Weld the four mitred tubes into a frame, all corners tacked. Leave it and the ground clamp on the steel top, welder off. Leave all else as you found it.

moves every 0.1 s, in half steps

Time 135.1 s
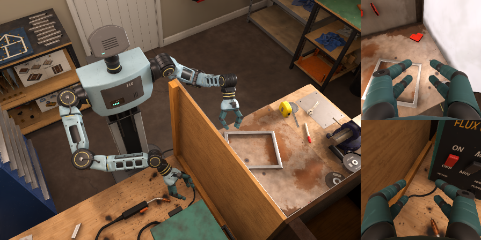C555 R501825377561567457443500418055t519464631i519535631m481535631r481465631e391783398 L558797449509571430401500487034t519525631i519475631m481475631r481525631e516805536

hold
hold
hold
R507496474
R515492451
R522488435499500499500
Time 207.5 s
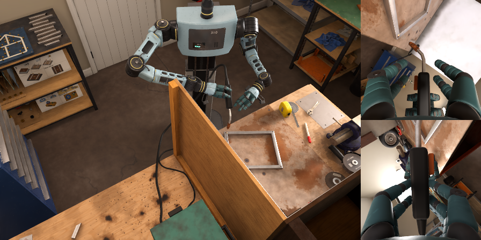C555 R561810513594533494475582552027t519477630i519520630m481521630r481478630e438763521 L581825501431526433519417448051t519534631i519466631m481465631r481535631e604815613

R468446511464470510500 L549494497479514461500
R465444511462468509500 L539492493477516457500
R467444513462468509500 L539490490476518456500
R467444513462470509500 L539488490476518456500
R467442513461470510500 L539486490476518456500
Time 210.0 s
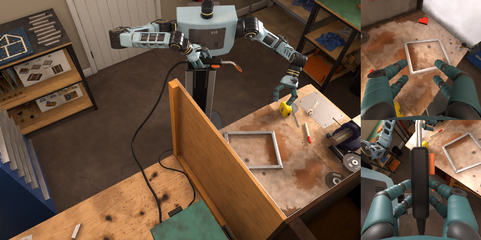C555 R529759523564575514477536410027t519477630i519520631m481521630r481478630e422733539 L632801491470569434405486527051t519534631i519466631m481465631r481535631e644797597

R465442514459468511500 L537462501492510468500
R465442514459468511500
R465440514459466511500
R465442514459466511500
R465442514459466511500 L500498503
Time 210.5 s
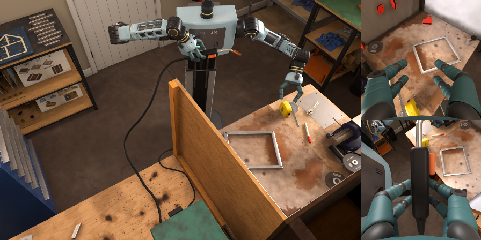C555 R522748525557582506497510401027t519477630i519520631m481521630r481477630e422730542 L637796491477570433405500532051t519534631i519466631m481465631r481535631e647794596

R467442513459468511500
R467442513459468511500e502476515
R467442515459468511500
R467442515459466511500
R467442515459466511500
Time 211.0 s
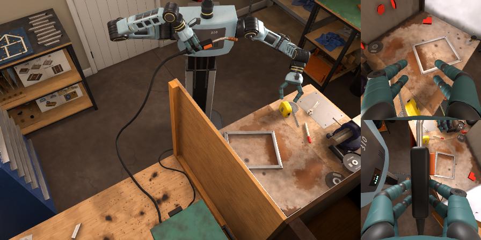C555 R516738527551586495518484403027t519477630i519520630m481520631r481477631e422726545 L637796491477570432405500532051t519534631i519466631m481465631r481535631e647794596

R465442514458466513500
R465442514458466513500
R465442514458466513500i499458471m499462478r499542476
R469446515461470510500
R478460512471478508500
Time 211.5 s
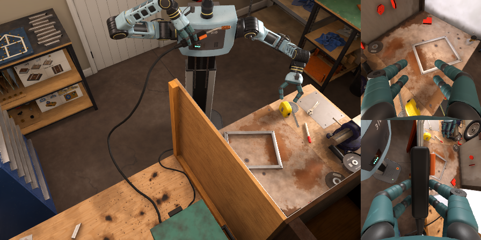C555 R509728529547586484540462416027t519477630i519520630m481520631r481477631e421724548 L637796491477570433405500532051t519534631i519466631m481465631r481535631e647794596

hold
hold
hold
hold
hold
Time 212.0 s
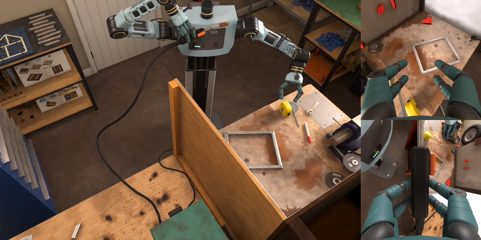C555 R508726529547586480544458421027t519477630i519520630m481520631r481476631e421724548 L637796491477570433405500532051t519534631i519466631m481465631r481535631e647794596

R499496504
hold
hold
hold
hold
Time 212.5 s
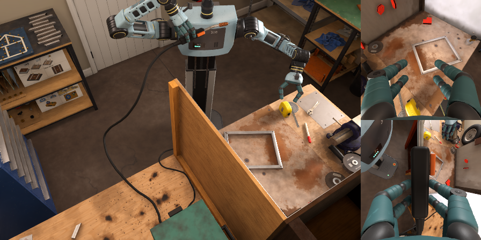C555 R508726529547586481544458421027t519477630i519520630m481520631r481476631e421724548 L637796491477570432405500532051t519534631i519466631m481465631r481535631e647794596

hold
hold
hold
hold
hold
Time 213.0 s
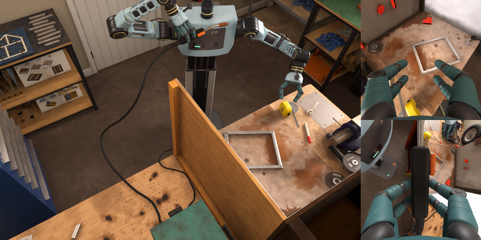C555 R508726529547586481544458421027t519477630i519520630m481520631r481476631e421724548 L637796491477570433405500532051t519534631i519466631m481465631r481535631e647794596

hold
Rt500525490r500542474
hold
hold
hold
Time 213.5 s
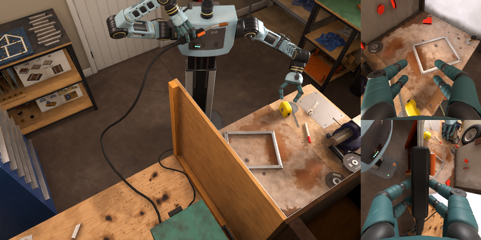C555 R508726529547586481544458421027t519477630i519520630m481520631r481476631e421724548 L637796491477570433405500532051t519534631i519466631m481465631r481535631e647794596

hold
hold
hold
B501497503
B503488510
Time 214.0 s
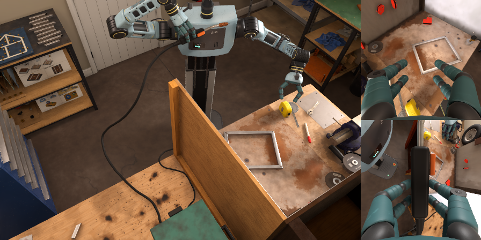C555 R508726529547586481545458421027t519477630i519520630m481520631r481476631e421724548 L637796491477570432405500532051t519534631i519466631m481465631r481535631e646794596

B507476521
B511464532
B514454541
B516446547
R494498500496496502500 B518440552
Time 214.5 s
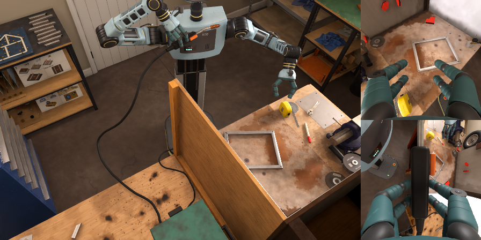C555 R497726520549586486553458427027t519477630i519520630m481520631r481476631e408724528 L630796498486570430402500520051t519534631i519466631m481465631r481535631e627794602

R502496504494496503500 B520437555
R504496504 B520437556
B520440554
B518444550
B515451544
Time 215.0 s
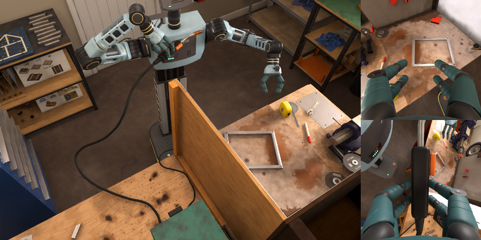C555 R482726501551586496567457440027t519477630i519520630m481519631r481476631e394724493 L616796506500570429400500501051t519534631i519466631m481465631r481535631e594794608

R503496506 B512459536
B509470527
B505481517
B502492507
B503493501
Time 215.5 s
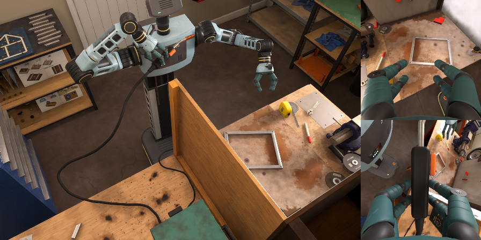C555 R476726492551586500572457446027t519477630i519520630m481519631r481476631e390723476 L610796508506570429400500492051t519534631i519466631m481465631r481535631e578794609

B507486500
B512474502
R485500489496496499500 B516463503
B520454503
B523448504
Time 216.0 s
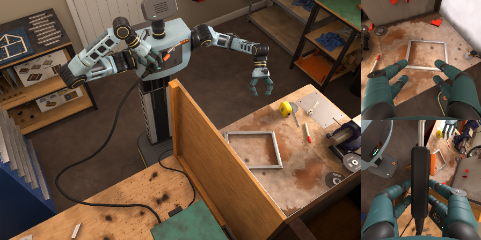C555 R467726482551586500573457447027t519477630i519520630m481519631r481476631e379724464 L601796498506570429400500491052t519534631i519466631m481465631r481535631e568794598

B526443505
B527439505
B528437505
B529436505
B529437505
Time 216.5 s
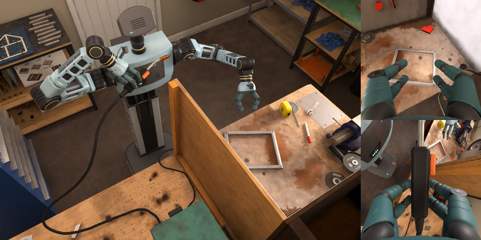C555 R446726455551586501574457448027t519477630i519520630m481519631r481476631e359724436 L580796474507570429401500489052t519534631i519466631m481465631r481535631e545794573

R494496500 B527440505
B524446505
L502500507500500500500 B521452504
B518459503
Rt499525491i501458472r501543473 B515468503
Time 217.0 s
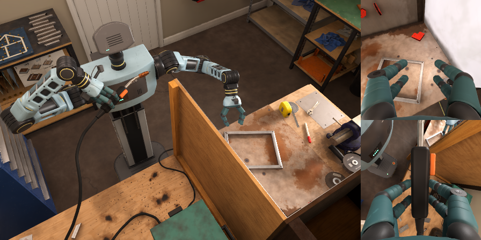C555 R427726431551586502575457450027t519477630i519520630m481520631r481476631e342724412 L560796452509570430401500488052t519534631i519466631m481465631r481535631e524794552

B510478502
B505488501
hold
hold
hold
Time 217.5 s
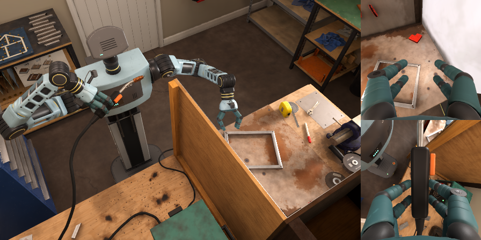C555 R424726427551586502575457450027t519477630i519520630m481520631r481476631e338723406 L557796448509570430401500487052t519534631i519466631m481465631r481535631e520794547

hold
hold
hold
hold
R497496506496500499500
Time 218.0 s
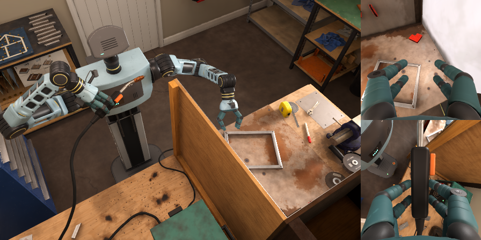C555 R424726426551586502575457450027t519477630i519520630m481520631r481476631e338724406 L557796448509570430401500488052t519534631i519466631m481465631r481535631e520794547

hold
hold
R497496503
hold
hold
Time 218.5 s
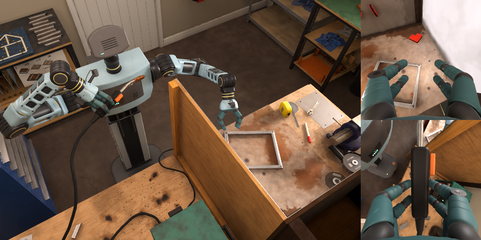C555 R424726427551586502575457450027t519477630i519520630m481520631r481476631e338724406 L557796448509570430401500488052t519534631i519466631m481465631r481535631e520794547

hold
hold
hold
hold
hold
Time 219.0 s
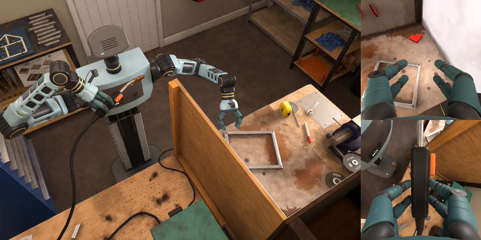C555 R424726427551586502575457450027t519477630i519520630m481520631r481476631e338724406 L557796448509570430401500488052t519534631i519466631m481465631r481535631e520794547

hold
hold
hold
hold
hold
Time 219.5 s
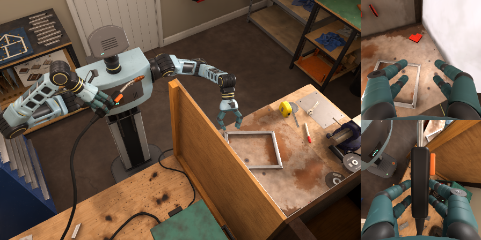C555 R424726427551586502575457450027t519477630i519520630m481520631r481476631e338724406 L557796448509570430401500488052t519534631i519466631m481465631r481535631e520794547

hold
hold
R510522471486502506500i501458472m501462477r501543473
R525546438476506514500
R536568411468510520500
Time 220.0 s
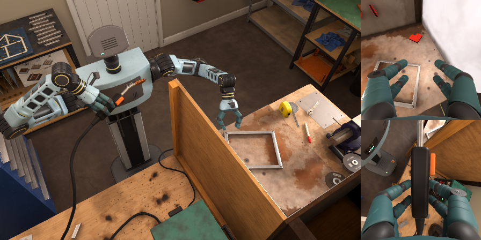C555 R425728423549587498575457450027t519477630i519520630m481520631r481476631e339724406 L557796449509570430401500487052t519534631i519466631m481465631r481535631e520794547

R540578398464512521500e532502480
R541580397463512523500e535502480
R538580397463512523500e537502480
R540580398463510523500i501458472m501462477r501544472e544502478
R540580398461510521500e547504478
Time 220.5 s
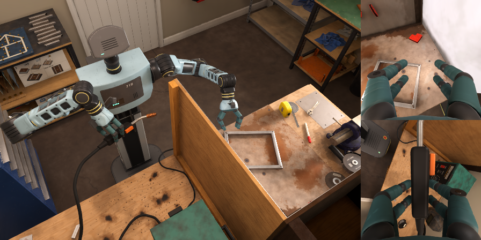C555 R433745402534591476578458453027t519477630i519520631m481520631r481476631e346725401 L557796448509570430401500487052t519534631i519466631m481465631r481535631e520794547

R540580395461512521500e553504478
R540580395461512521500e557508477
R540580395461512521500e563506479
R541582397463512523500e569508479
R537584401464510521500e567512480
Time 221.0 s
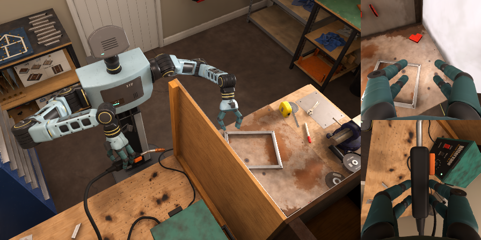C555 R441761380517587454580460455027t519477630i519520631m481520631r481477631e357726397 L557796448509570430401500487052t519534631i519466631m481465631r481535631e520794547

R533588408470512518500e567518480
R522594423481512512500e553528481
R512604440495514506500t500524491i501458472m501461475r501543472e539538482
R497616462511514500500e519548482
R486626479524516492500
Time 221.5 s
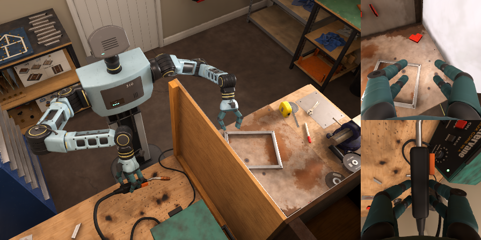C555 R446781365505584446579464451027t519477630i519520631m481520631r481477631e367732393 L557797448509570430401500487052t519534631i519466631m481465631r481535631e520794547

R477632492532518489500
R474636498538518486500
R472636501540518486500
R473638502542518484500
R473638502543518486500
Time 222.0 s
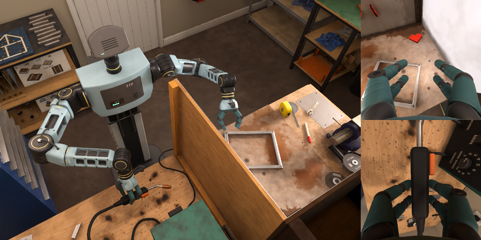C555 R442808364506595469569474433027t519477630i519520631m481520631r481477631e363745390 L557796449509570430401500488052t519534631i519466631m481465631r481535631e520794547

R473638502543518486500
R472638501543518486500
R472638501542518484500
R473634500542516484500
R475628501539516484500
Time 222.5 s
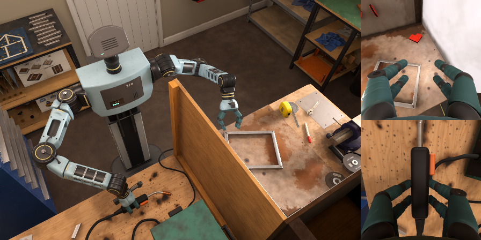C555 R438836365514599498557490419027t519477630i519520631m481520631r481477631e361760390 L557796448509570430401500488052t519534631i519466631m481465631r481535631e520794547

R477614501533512487500
R482596502525510491500e517550505
R487574502
R493554502507502495500
R496542502
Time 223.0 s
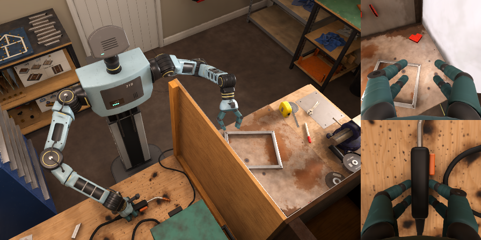C555 R435855365520597513551502414027t519477630i519520631m481520631r481477631e363770391 L557796448509570430401500487052t519534631i519466631m481465631r481535631e520794547

R497534503
R499522501
hold
hold
Ri501459473m501462476r501543472
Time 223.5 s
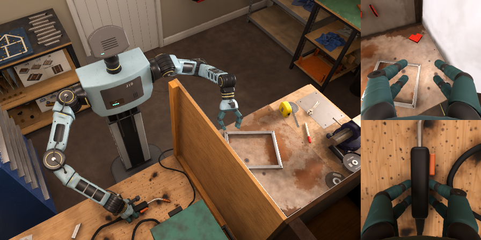C555 R435860365521597514550501414027t519477630i519520630m481520631r481477631e364772392 L557796449509570430401500488052t519534631i519466631m481465631r481535631e520794547

hold
hold
R499502501503500503500t500513497i501476490m501478491r501525490
Rt500501500i500500501m500499500r500500501
Rt500498500i500502500m500502500r500498500
Rt500497500i500504500m500505500r500497500
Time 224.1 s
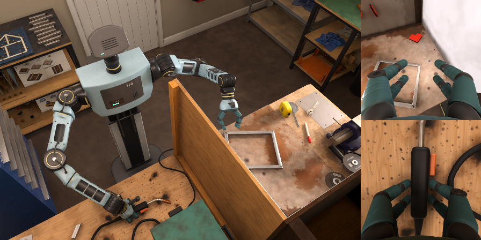C555 R435860365521597515550503414032t519474631i519522631m481521631r481473632e364773392 L557796449509570429401500487052t519534631i519466631m481465631r481535631e520794547

Rt500490500i500513500m500514500r500492499
Rt500487500i500515500m500518500r500490499
Rt500493500i500511500m500518500r500490499
Ri500505500m500515499r500496500
Rr500500501
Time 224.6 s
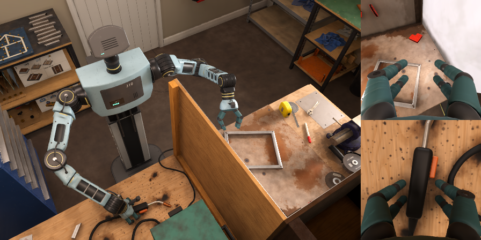C555 R435860365520597515550503414055t519464631i519535631m481540630r481462631e365773392 L557796449509570430401500487052t519534631i519466631m481465631r481535631e520794547

Rr500502500
Rm500499500r500502500
Rm500494501
Rm500493501
Rm500493501
Rm500494501
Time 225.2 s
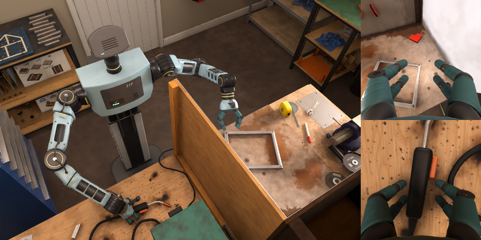C555 R435860365520597515550503414055t519464631i519536631m481538631r481464631e365773392 L557796449509570430401500488052t519534631i519466631m481465631r481535631e520794547

hold
Rm500496500
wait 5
R499486501
R499464501
R497438500m500500501
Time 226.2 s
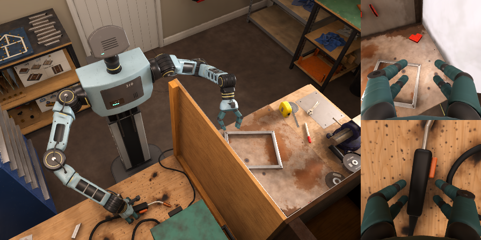C555 R435858365520597515550503414055t519464631i519536631m481533631r481464631e364772392 L557796448509570430401500488052t519534631i519466631m481465631r481535631e520794547

R497416500m500502500
R497400500
R499390501
R499402501
R497434503
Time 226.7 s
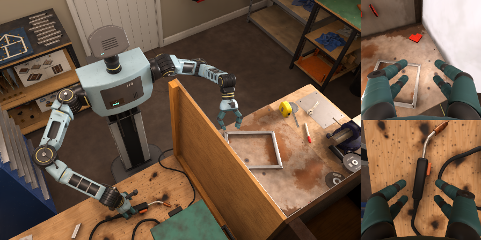C555 R435839365520597515550503414055t519464631i519536631m481535631r481464631e359764391 L557796449509570429401500488052t519534631i519466631m481465631r481535631e520794547

hold
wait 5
R497500500
hold
hold
hold
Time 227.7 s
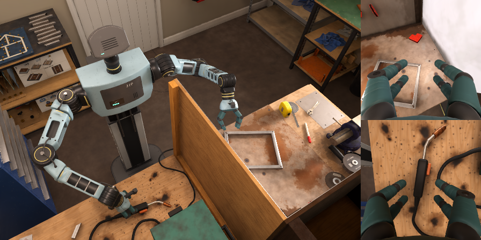C555 R435837365520597515550503414055t519464631i519536631m481536631r481464631e358762391 L557796449509570430401500488052t519534631i519466631m481465631r481535631e520794547

R524496506500514492500
R553492511498528485500
R576488515499538477500
R584486518498544476500
R587486518498544473500e520500496
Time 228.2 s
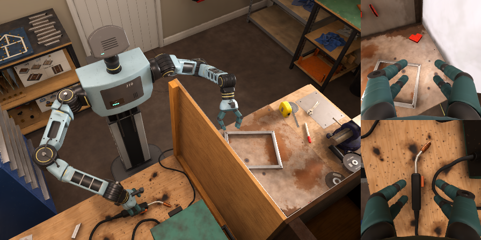C555 R446835367532594509532498405055t519464631i519536631m481536631r481464631e360763391 L557796449509570430401500487052t519534631i519466631m481465631r481535631e520794547

R587486518498546473500
R587486518498546473500
R588486519498546473500
R588484519498546473500
R588486519496546472500
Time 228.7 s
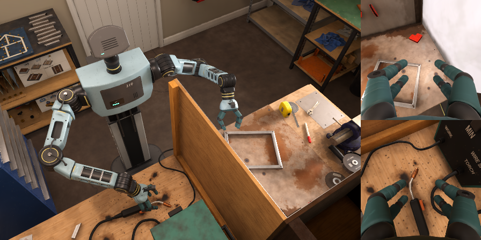C555 R464833370548587495501494400055t519464631i519536631m481536631r481464631e365763390 L557796449509570430401500487052t519534631i519466631m481465631r481535631e520794547

R588486519496546472500
R588486519496546472500
R590486521498546473500
R590484521498546473500
R590486521498546473500
